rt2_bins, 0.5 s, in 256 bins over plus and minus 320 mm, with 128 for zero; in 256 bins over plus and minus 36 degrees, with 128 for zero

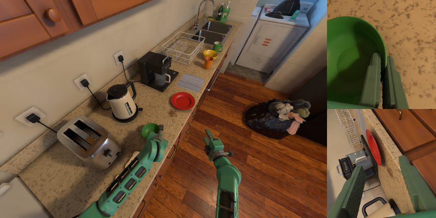R 650 -13 993, 75 56 -36, -29 -21 -93, 52. L 528 227 937, 60 27 -75, 6 -95 -29, 6. Base. Camera 263 38 1639, 51 31 -80, 52 -86 0

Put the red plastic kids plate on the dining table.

0 128 128 128 128 128 128 128 120 103 153 128 128 100 254 128 128 128
